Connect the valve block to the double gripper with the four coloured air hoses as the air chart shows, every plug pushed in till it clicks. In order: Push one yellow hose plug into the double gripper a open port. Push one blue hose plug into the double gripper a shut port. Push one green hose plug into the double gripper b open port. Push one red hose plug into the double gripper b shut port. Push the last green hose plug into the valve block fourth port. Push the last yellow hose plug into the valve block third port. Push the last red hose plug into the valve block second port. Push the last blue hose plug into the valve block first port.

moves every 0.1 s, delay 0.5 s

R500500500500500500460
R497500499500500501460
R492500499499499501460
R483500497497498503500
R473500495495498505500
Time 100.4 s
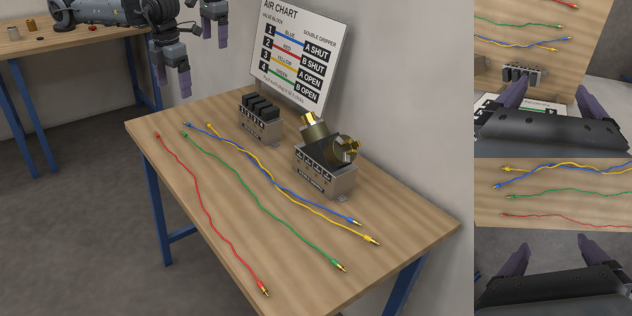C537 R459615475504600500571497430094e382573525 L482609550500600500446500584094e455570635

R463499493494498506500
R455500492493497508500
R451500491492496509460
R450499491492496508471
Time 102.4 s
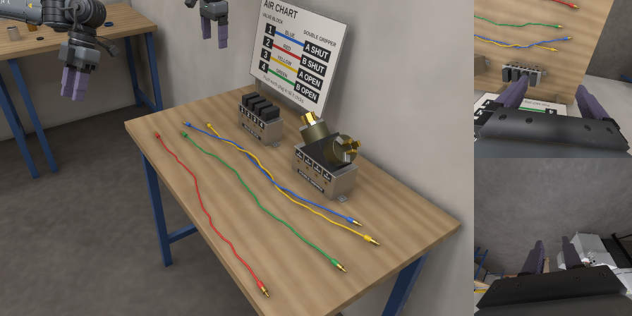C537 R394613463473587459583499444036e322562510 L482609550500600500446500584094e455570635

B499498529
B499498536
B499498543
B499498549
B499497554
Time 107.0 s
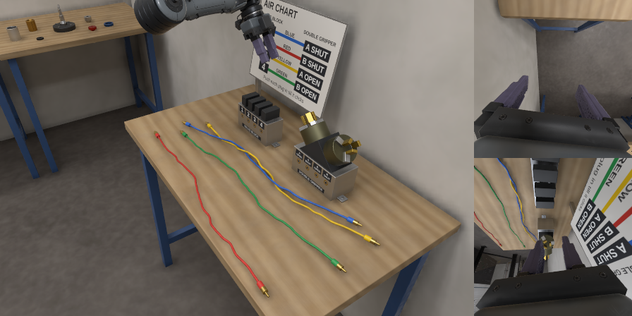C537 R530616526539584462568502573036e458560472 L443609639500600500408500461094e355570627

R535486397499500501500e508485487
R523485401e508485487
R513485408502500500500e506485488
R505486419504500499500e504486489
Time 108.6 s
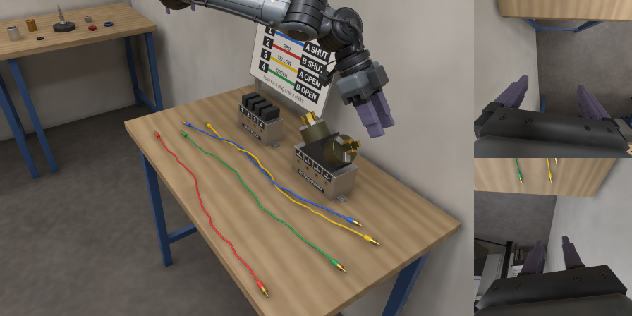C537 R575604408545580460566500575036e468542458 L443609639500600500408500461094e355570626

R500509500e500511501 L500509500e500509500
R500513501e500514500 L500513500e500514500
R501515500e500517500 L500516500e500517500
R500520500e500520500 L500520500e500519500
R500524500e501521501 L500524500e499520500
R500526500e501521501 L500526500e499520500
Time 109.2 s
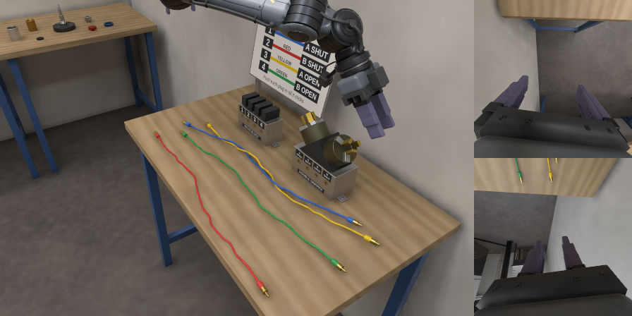C537 R575604408545580460566500575036e468543458 L443610639500600500408500461094e355571627

R500522500e501520500 L500522500e499520500
R500520500e500520500 L500519500e500520500
R500519500e500520500 L500519500e500520500
R500520500e500520500 L500520500e500520500
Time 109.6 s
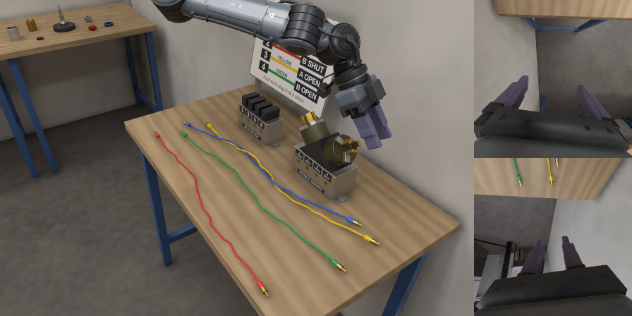C537 R575612408545580460566500575036e469550458 L443618639500600500408500461094e355578627

R500521500e500520500 L500521500e500520500
R500520500e500520500 L500520500e500520500
R500520500e500520500 L500520500e500520500
R500519500e500520500 L500519500e500520500
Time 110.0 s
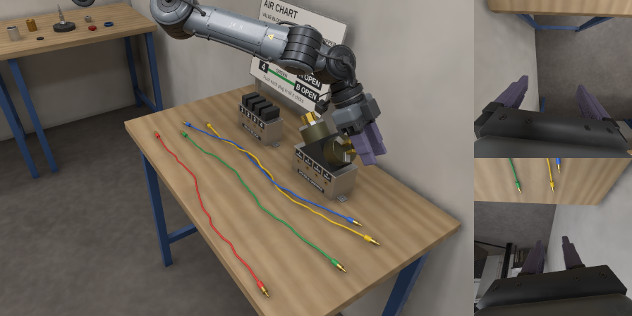C537 R575622408545580460566500575036e469559458 L443628639500600500408500461094e355587627

R500519500e500520500 L500519500e500520500
R500520500e500520500 L500520500e500520500
R499520500e500520500 L500520500e500520500
R500519500e500520500 L500519500e500520500
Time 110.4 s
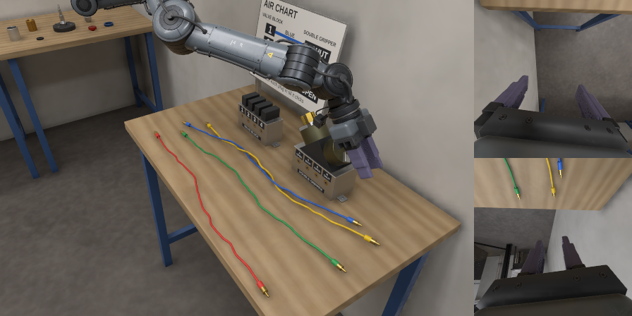C537 R575631408545580460566500575036e469568458 L443637639500600500408500461094e354596627

R500519500e500520500 L500519500e500520500
R500521500e500520500 L500521500e500520500
R500520500e500520500 L500520500e500520500
R500519500e500519500 L500519500e500520500
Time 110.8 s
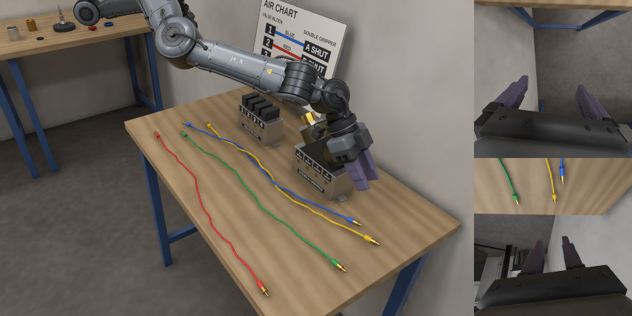C537 R575640408545580460566500575036e469577458 L443646639500600500408500461094e354605627

R500519500e500519500 L500519500e500520500
R500519500e500519500 L500519500e500520500
R500520500e500520500 L500520500e500520500
R500520500e500520500 L500520500e500520500
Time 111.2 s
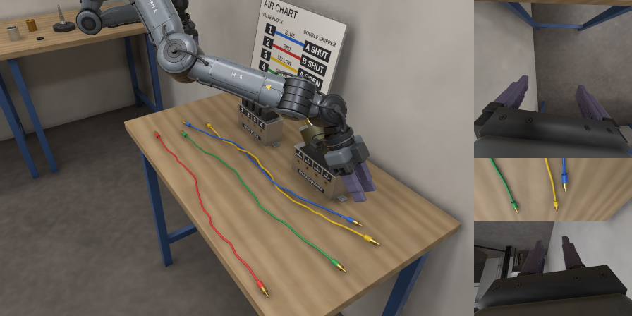C537 R575649408545580460566500575036e469586458 L443655639500600500408500461094e354614627

R500520500e500520500 L500520500e500520500
R500520500e500520500 L500520500e500520500
R500520500e500520500 L500520500e500520500
R500517500e500519500 L500517500e500520500
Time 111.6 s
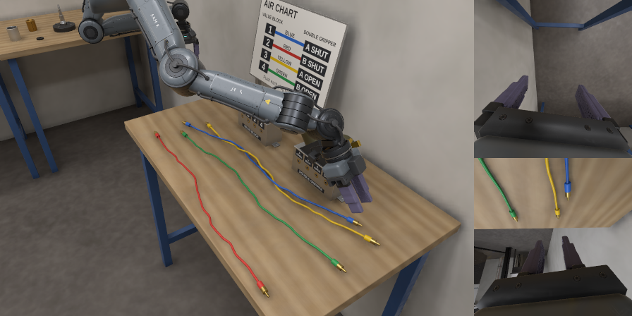C537 R575658408545580460566500575036e469595458 L443664639500600500408500461094e354623627

R500513500e499519499 L500513500e501520500
R500509500e499514499 L500509500e501515500
R500505500e500506499 L500505500e500507500
hold
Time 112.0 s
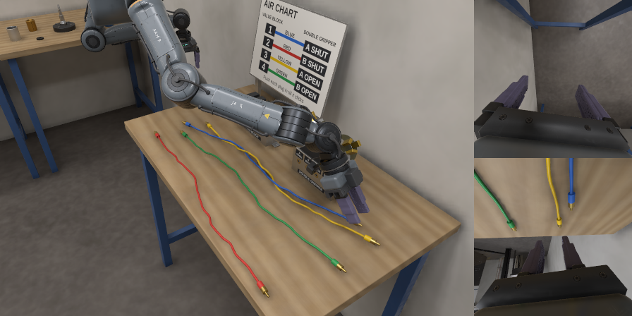C537 R575667408545580460566500575036e469604458 L443673639500600500408500461094e354632627

hold
R502502500
R505504501
R509506502
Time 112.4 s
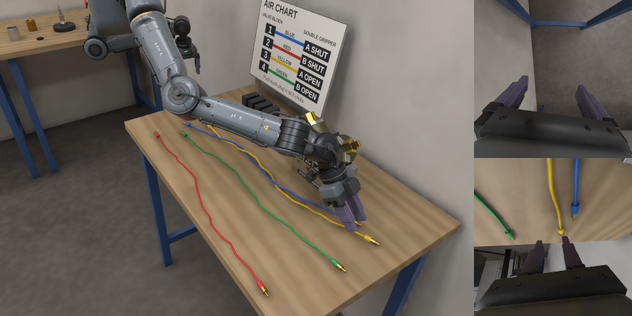C537 R575673408545580460566500575036e468612458 L443679639500600500408500461094e355640627

R512509502500499499500
R515514501
R515518498
R513516496500499500500
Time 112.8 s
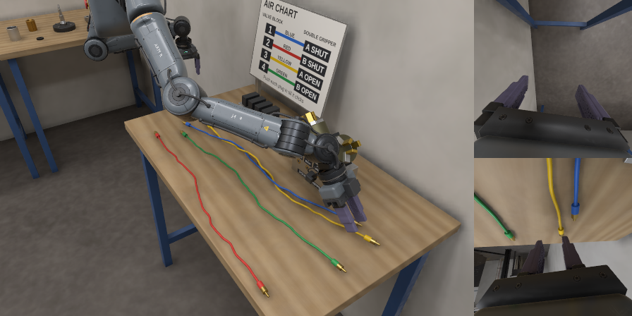C537 R575674408545580460566500575036e469612458 L443679639500600500408500461094e355640627

R509513494
R505510495
R503506497
hold
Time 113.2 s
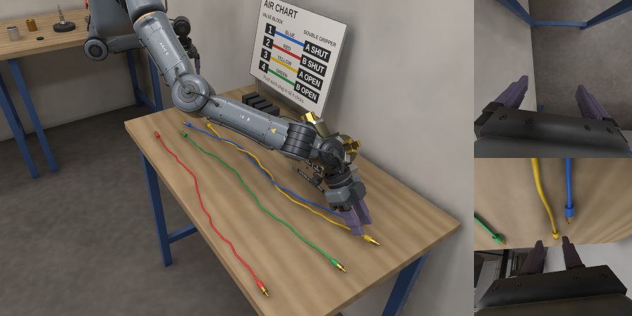C537 R581678408546579460566500575036e475611461 L443679639500600500408500461094e355640627

R501502500499500500464
R500502500
hold
hold
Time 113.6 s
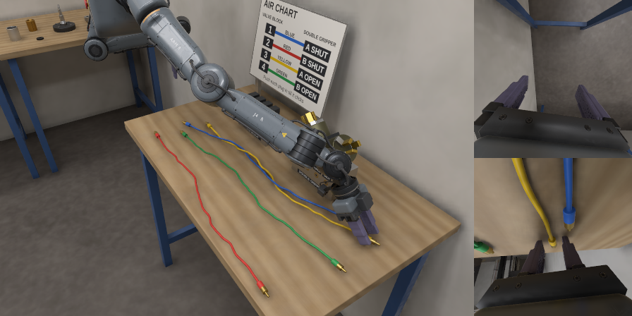C537 R585684406546579461565499576036e486606467 L443679639500600500408500461094e355640627

hold
hold
hold
hold
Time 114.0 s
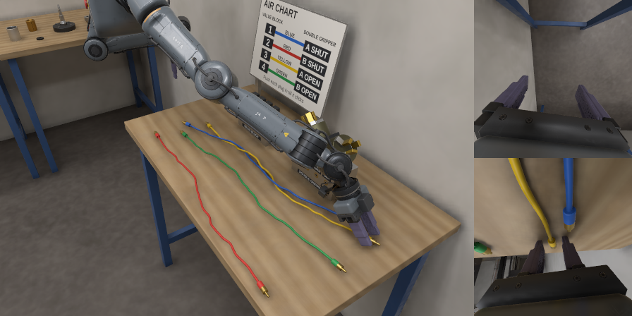C537 R585684406546579460565500576036e488606468 L443679639500600500408500461094e355640627

hold
hold
R499497502
R497490504
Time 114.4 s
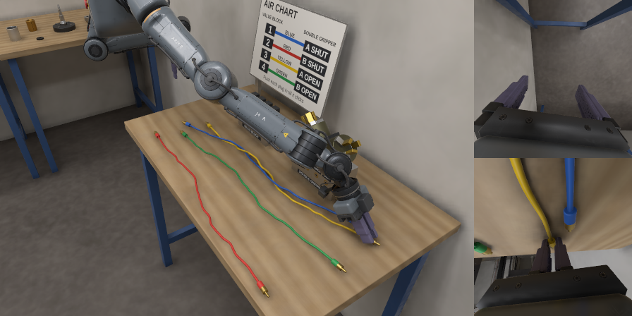C537 R585684406546579460565500576013e488606468 L443679639500600500408500461094e355640627

R493479506501496500500
R490471508501492500500
R487468512500487500500
R484470518500483500500
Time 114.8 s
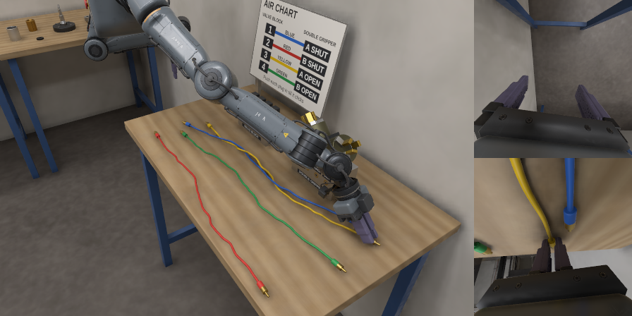C537 R585684406546579460565500576013e488606468 L443679639500600500408500461094e355640627

R478476523501482500500
R475483526501481500500
R472492528500481500500
R471497529501481500500
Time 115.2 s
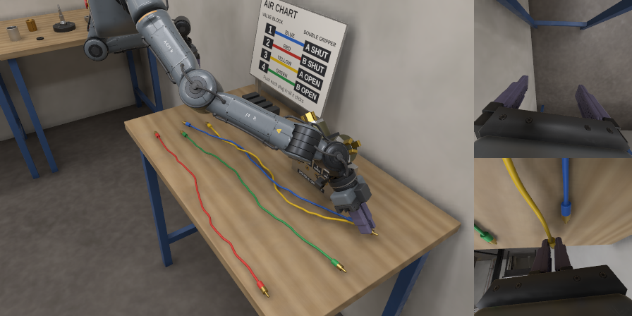C537 R583676408549579463561500580013e476609461 L443679639500600500408500461094e355640627

R470500530501481500500e466502493
R470500529500481500500
R470500529500482500500
R470500530501482500500
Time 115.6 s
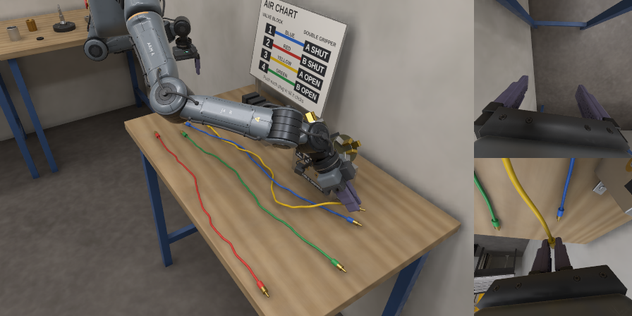C537 R573665418557579477537500593013e460610452 L443679639500600500408500461094e355640626

R470500530501481501500
R470501530500481501500
R471502530500481500500
R473505532501481500500
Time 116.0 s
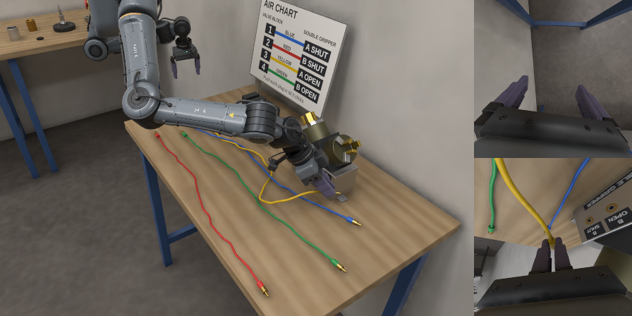C537 R560665431561579494510500600013e444611449 L443679639500600500408500461094e355640627

R477509534501482500500
R483513535501482500500
R492517534500485500500
R500516530500490500500
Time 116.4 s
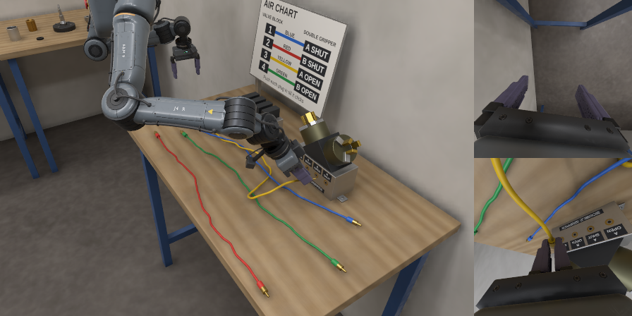C537 R546665444559580511482500598013e432612449 L443679639500600500408500461094e355640627

R505510521
R507505511500499500500
R505501504
R502500501
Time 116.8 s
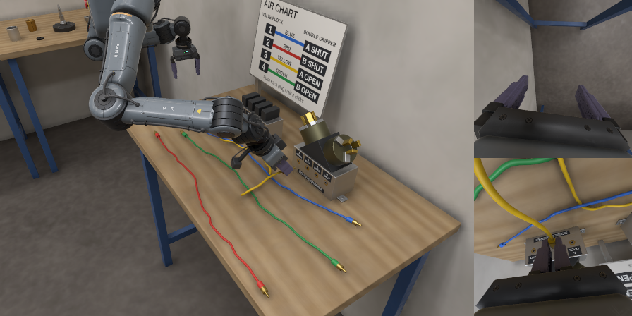C537 R536669458554580527455500589013e426612449 L443679639500600500408500461094e355640627

hold
hold
hold
hold
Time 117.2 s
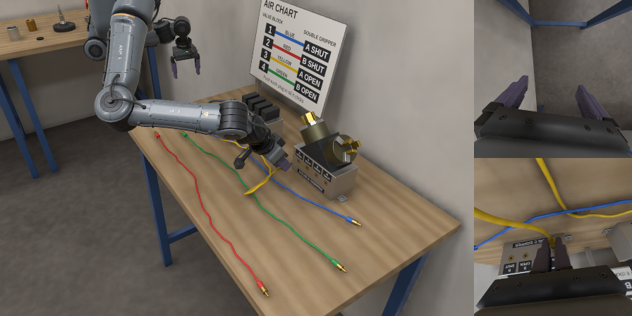C537 R537673468551580532447500585013e428614451 L443679639500600500408500461094e355640627

hold
R501500501
R502500501
R505500502
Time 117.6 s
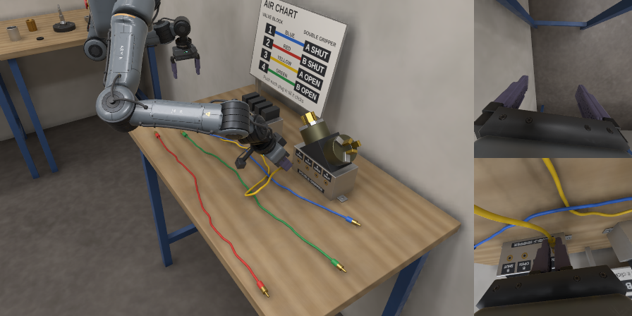C537 R538673468551580532447500585013e429614451 L443679639500600500408500461094e355640627

R507500504
R507499505
R506500504
R506500503
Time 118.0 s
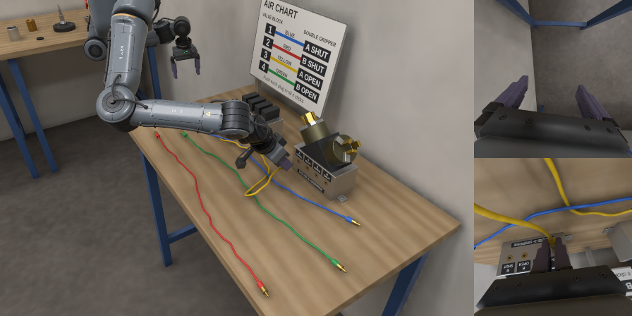C537 R538673469551580532447500585013e429615451 L443679639500600500408500461094e355640627

R505500503
R505500503
R505500503
R506499503
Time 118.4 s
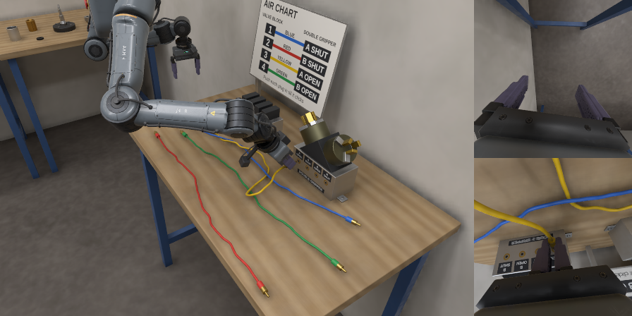C537 R541673470551580532447500585013e431615451 L443679639500600500408500461094e355640627

R508498504501500499500
R511498506
R512498507501500498500
R513497507
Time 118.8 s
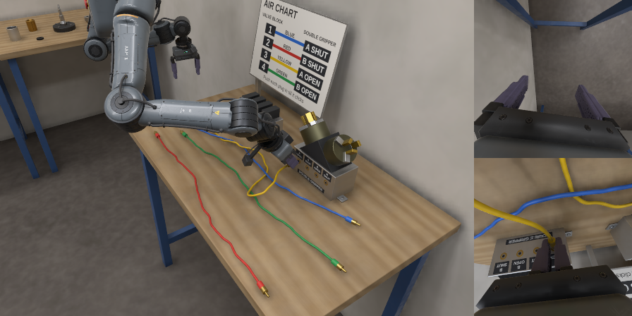C537 R543673472551580532447500585013e433615451 L443679639500600500408500461094e355640627

R515497509502500497500
R515497509
R513496507
hold
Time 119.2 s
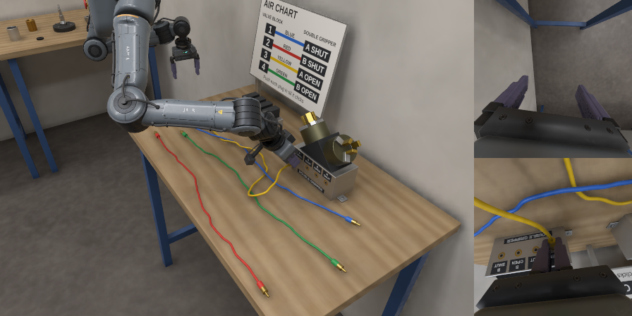C537 R544673472550580532447499585013e436615451 L442679639500600500408500461094e355640627

R512497507
R508497505501500497500
R504498502500500498500
R501498500
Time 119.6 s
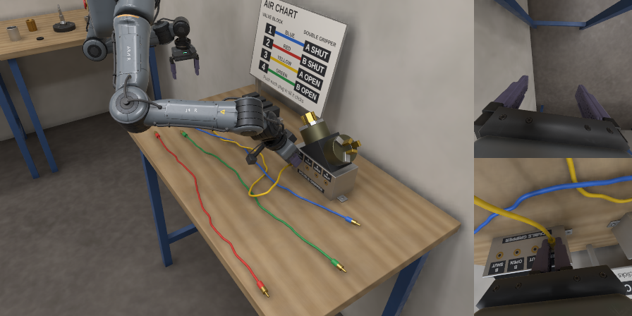C537 R545674473550580533446499584013e437615451 L442679638500600500408500461094e355640627

R498499499501500499500
R498499499
hold
hold
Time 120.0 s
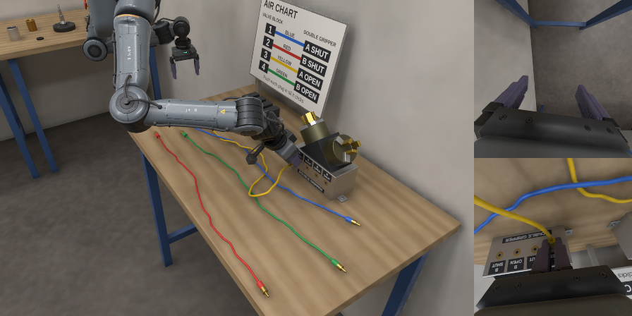C537 R545674473550580532446499584013e437615451 L443679639500600500408500461094e355640627

R498499499500500500517
hold
hold
hold
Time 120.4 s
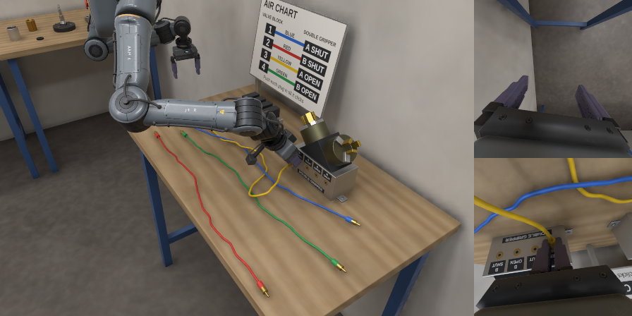C537 R545674473551580533446500584013e436615451 L443679639500600500408500461094e355640627

hold
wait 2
R500500500
hold
hold
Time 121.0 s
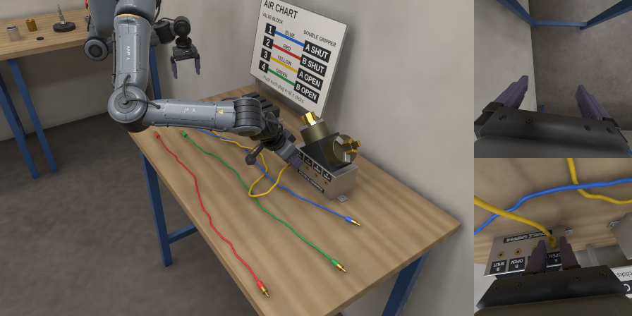C537 R544673472551580533446500584030e436615451 L443679639500600500408500461094e355640627

R496497498
R491494494
R484489488500501500500
R479485483500504501500
R481484478500509502500
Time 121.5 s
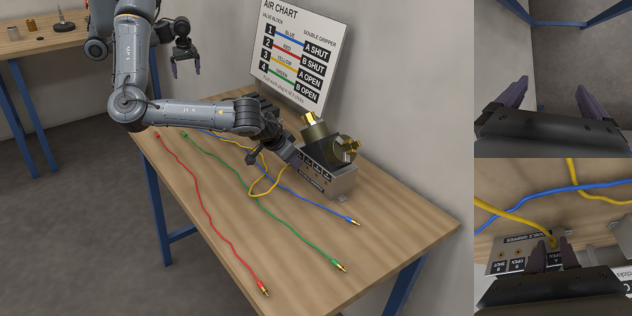C537 R544673472551580533446500584030e435615451 L443679639500600500408500461094e355640627

R488486474501514502506
R498489472501517503500
R506492471501518503500
R514495472501518503500
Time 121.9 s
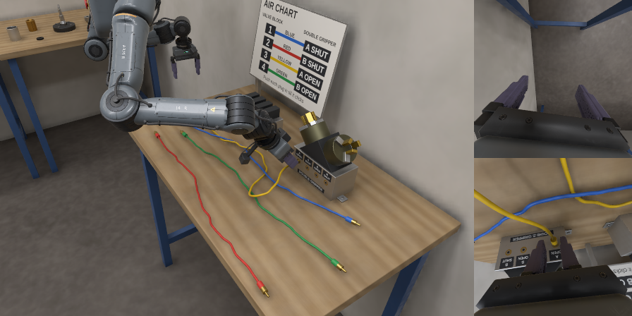C537 R539669468551580532448500585030e431614450 L443679639500600500408500461094e355640627

R518497474501517503500
R520499476502517503500
R521500477502518502500
R521501477501518502500
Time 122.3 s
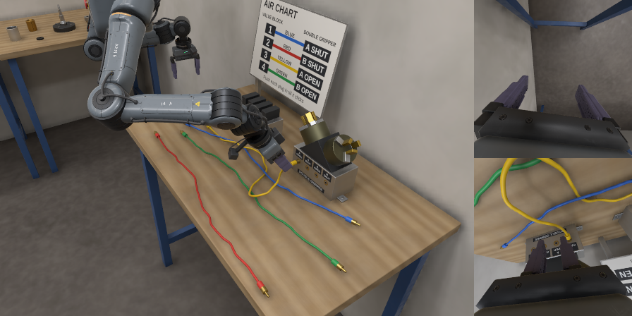C537 R535664457554582521468497595030e425612449 L443679639500600500408500461094e355640627

R521502478501517503500
R522502478502517502500
R522503479502518502500
R522506481502518502500
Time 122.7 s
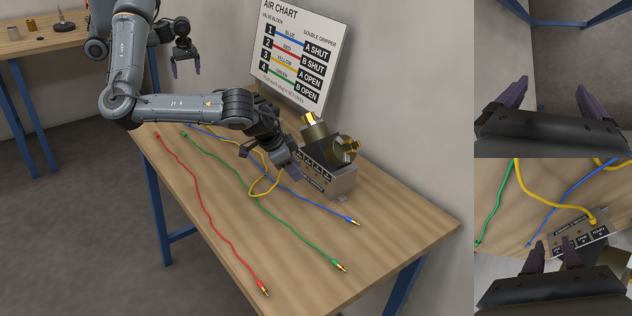C537 R544663445554584509495493600036e432611448 L443679639500600500408500461094e355640627

R523507483502518501500
R523510485503517501500
R523512487503517501500
R521511490502515501500
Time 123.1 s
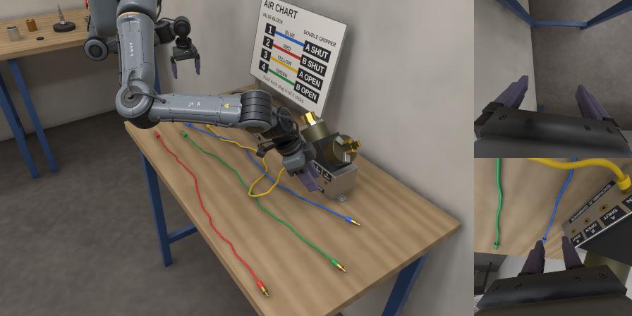C537 R553664436552585497522490597036e442610448 L443679639500600500408500461094e355640627

R517510494502513501500
R511508496501509500500
R506506498500505500500
hold
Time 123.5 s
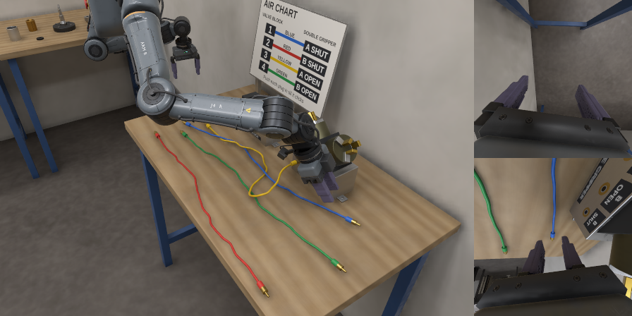C537 R564668428547587487547487587036e455609450 L443679639500600500408500461094e355640627

R501500500
R501500500500500500500
R500500500
hold
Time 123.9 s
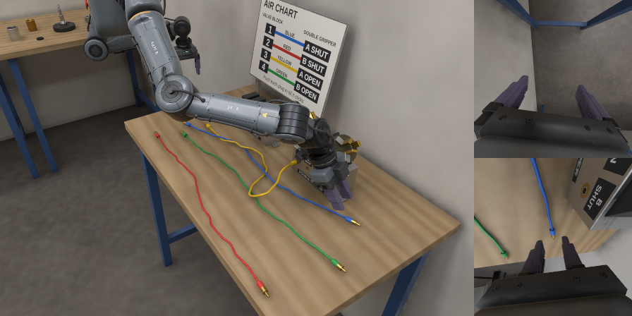C537 R570672425544588481562486577036e465609454 L443679639500600500408500461094e355640627

hold
hold
R502503499500500500485
R504507498500501500500
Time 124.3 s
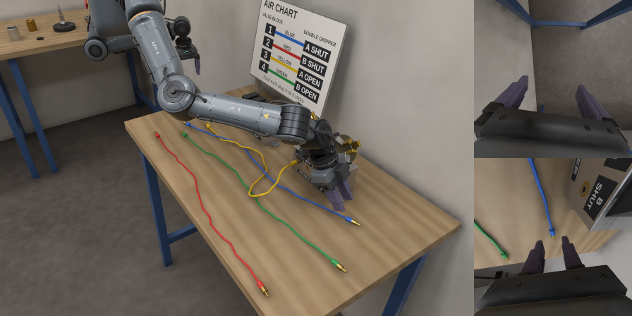C537 R571672425543588481563486577036e466609454 L443679639500600500408500461094e355640627

R506512497
R509517496
R510520496
R509519496
R507514497499501499500
